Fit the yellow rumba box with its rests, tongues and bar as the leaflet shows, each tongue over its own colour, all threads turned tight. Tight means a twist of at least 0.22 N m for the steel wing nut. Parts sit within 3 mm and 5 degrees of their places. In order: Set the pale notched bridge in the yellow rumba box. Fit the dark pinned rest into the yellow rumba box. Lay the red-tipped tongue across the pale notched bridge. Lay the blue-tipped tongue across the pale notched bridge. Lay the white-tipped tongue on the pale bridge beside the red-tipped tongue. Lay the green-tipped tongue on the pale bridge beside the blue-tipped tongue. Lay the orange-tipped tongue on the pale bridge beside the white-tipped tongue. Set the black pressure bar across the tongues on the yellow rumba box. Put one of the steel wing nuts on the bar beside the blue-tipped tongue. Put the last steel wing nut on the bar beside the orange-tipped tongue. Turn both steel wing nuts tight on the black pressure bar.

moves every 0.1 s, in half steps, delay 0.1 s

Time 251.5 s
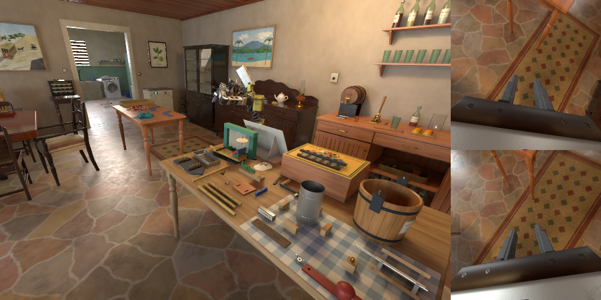C523 R478605940445584500501500600037e544583998 L458604851451584523542500591033e494585772

R500500500500500500500 B572505572
B570505570
B568504568
B566504566
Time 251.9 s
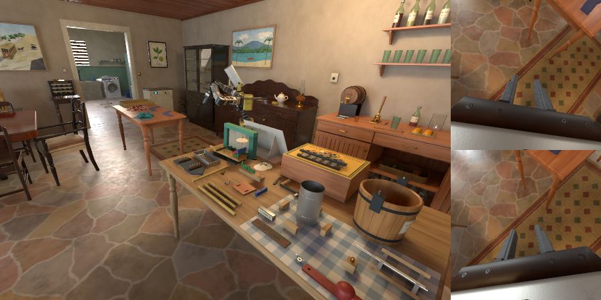C523 R435605922447584489479500598037e487583992 L434604831447584512522500598033e486585761

B564504564
B561503562
B558503558
B555503555
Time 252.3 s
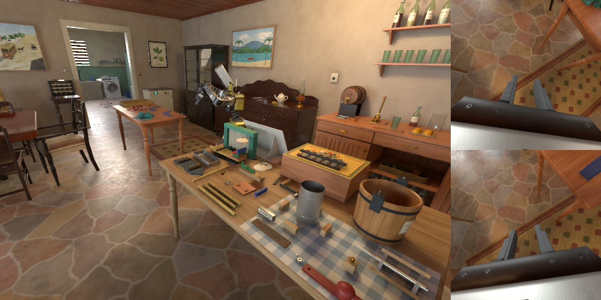C523 R401605898450584479461500592037e439583977 L418604809446584502503500600033e482585750

B551502551
B547502547
R502498502 B543502543
L500500500 B539501538
